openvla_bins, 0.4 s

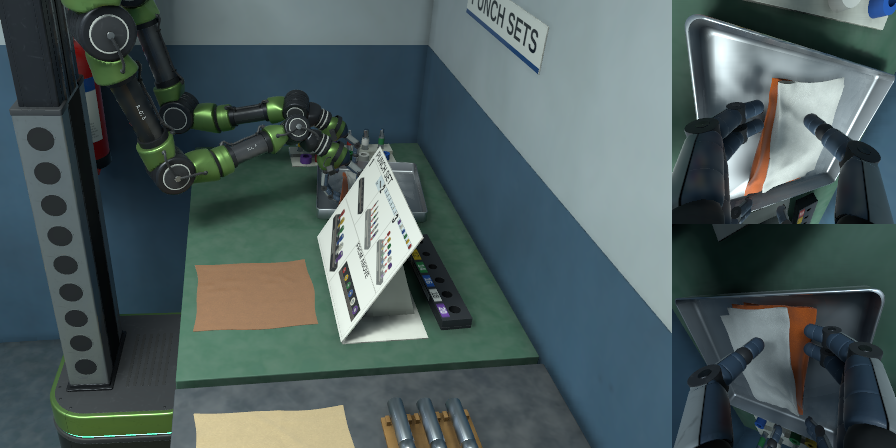R 30 -90 1897, 33 80 50, -94 29 16, 44, tips 0 -31 146, 12 30 147, -12 30 147. L 26 -186 2054, 33 78 53, 94 -35 -7, 44, tips 0 31 146, 12 -30 147, -12 -30 147. Base. Camera 1798, 4 -85 -52

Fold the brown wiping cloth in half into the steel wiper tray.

92 112 109 128 111 145 90 128 128 128 128 128 128 128 128 128 86 112 109 126 109 142 90 128 128 128 128 128 128 128 128 128 128 128 128
